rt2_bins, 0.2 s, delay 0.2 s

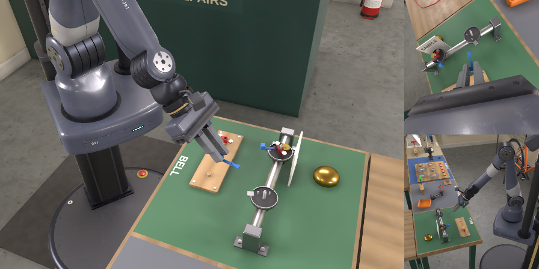R 474 182 968, 53 36 -77, 47 -88 -9, 12. Base. Camera 951 -97 1537, -65 33 -68, 47 88 -3

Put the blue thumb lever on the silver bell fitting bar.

0 141 124 125 125 124 160 254 128 128 128
